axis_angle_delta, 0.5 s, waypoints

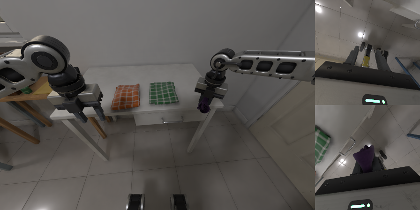R 475 -216 242, 0 0 -100, -47 -88 0, 21. L 347 223 303, 0 0 -100, 16 -99 0, 49. Base. Head 0 45. Camera 121 0 591, 71 0 -71, 0 -100 0

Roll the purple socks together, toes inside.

right position: 0.0 0.0 0.0; gripper: 1.9
base: -0.6 0.0 0.6
head: 0.1 -0.1
